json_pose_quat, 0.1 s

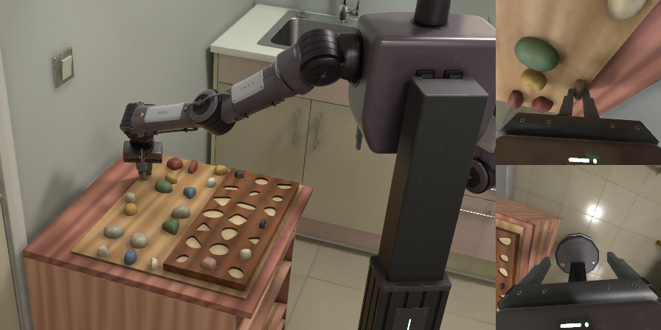R 373 -44 983, 0 0 -100, 0 -100 0, 110. L 485 631 833, 42 -2 -91, 6 100 0, 17. Base. Camera -1308 551 1915, 85 -11 -51, -10 -99 5
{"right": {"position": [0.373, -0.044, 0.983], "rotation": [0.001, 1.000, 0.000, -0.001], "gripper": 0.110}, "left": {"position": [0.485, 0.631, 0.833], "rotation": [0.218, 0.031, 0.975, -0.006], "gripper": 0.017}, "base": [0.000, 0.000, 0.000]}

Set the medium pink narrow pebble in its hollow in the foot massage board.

{"left": {"position": [0.484, 0.629, 0.845], "rotation": [0.217, 0.033, 0.975, -0.007], "gripper": 0.011}}
